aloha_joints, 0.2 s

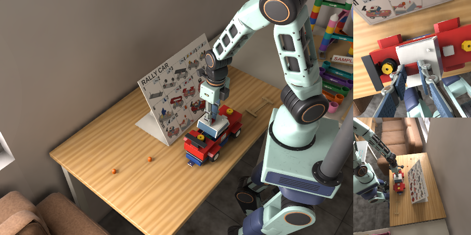R joints -32 19 -51 142 31 29 -22, 310 -78 165, 0 0 -100, -40 -92 0, 25. Torso joints 407. Base. Camera 192 845 1138, 18 -66 -73, -96 -28 1
[-0.561, 0.326, -0.898, 2.486, 0.541, 0.510, -0.384, 0.18, 0.407, 0.000, 0.000, 0.000]

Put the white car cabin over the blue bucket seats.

[-0.541, 0.338, -0.879, 2.486, 0.559, 0.501, -0.400, 0.11, 0.407, 0.000, 0.000, 0.000]
